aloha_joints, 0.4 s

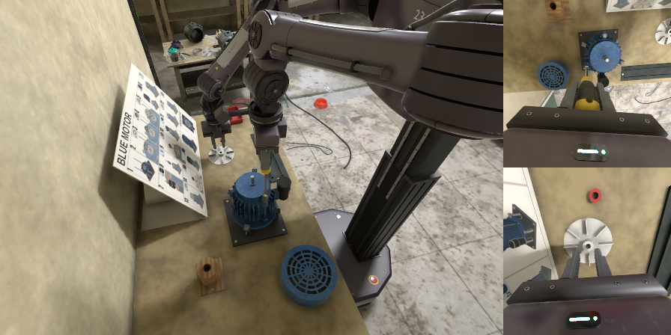R joints 75 36 -122 58 -48 9 30, 535 -337 64, 1 0 -100, -100 1 -1, 26. L joints 110 23 -108 103 -76 15 160, 454 58 361, 0 0 -100, -17 -98 0, 32. Torso joints 911. Base. Camera 577 473 821, -14 -65 -75, -97 25 -3
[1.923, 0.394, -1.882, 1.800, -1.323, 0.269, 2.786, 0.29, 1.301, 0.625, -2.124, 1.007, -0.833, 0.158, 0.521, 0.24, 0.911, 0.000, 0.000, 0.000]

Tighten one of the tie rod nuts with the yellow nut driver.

[1.966, 0.377, -1.950, 1.810, -1.250, 0.300, 2.168, 0.00, 1.300, 0.622, -2.125, 1.002, -0.833, 0.160, 0.520, 0.24, 0.911, 0.000, 0.000, 0.000]
